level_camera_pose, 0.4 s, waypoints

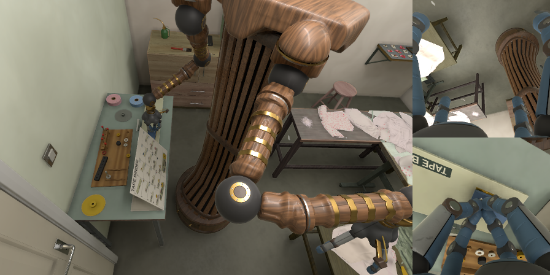R -256 1273 1021, 0 100 0, -34 0 -94, 3, tips 0 -10 179, 13 0 180, 1 13 179, -13 1 179. L 536 737 191, 0 100 0, -91 0 -42, 195, tips 0 110 179, 110 0 179, 0 -110 179, -110 0 179. Base. Camera 1339, 8 79 60, 100 -10 0
R436818505500600500466500406003t500500500i500500500m500500500r500500500 L634684298500600500409500458195t500500500i500500500m500500500r500500500 B500500500

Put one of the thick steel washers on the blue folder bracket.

R436821506500600500466500406000t500511493i482500489m499484490r516499490
